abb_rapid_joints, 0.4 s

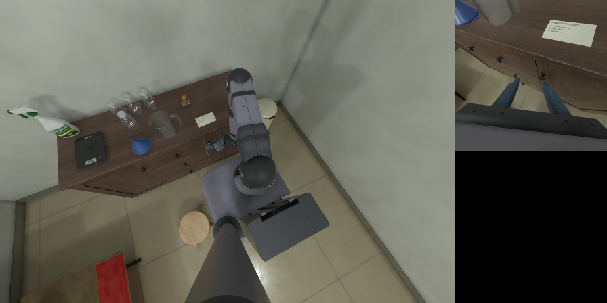R joints 15 76 124 -40 -52 4, 411 51 757, 48 40 -78, 34 -91 -26, 64. Torso joints 915. Camera -8 125 1659, 34 -15 -93, -41 -91 0
MoveAbsJ [15.1,76.2,123.6,-40.4,-52.4,4.0], vmax, fine, tool0;
g_MoveTo 63.9;
Set_torso [914.6];

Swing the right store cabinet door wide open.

MoveAbsJ [18.9,89.4,108.4,-43.3,-55.5,25.0], vmax, fine, tool0;
